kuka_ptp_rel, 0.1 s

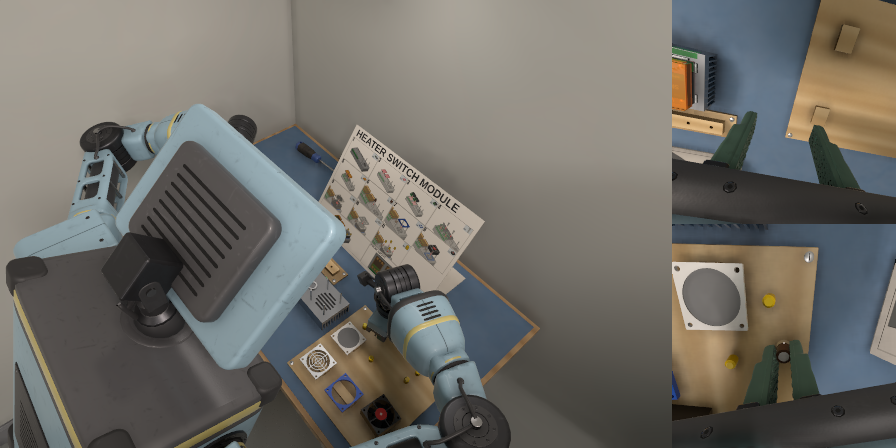R joints 119 28 -102 98 -89 79 -35, 502 -109 30, 0 0 -100, 97 25 0, 14. L joints 113 68 -78 114 93 -99 45, 446 355 126, 1 -1 -100, 2 100 -1, 55. Torso joints 417. Base. Camera 90 -377 973, 43 48 -76, 77 -64 4

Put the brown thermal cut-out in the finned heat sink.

R: PTP_REL {A1 1.37, A2 -0.90, A3 1.17, A4 0.01, A5 1.44, A6 1.52, A7 1.52}
R: GRIP(0.0)
L: PTP_REL {A1 -0.02, A2 0.04, A3 0.00, A4 -0.02, A5 0.00, A6 0.03, A7 -0.06}
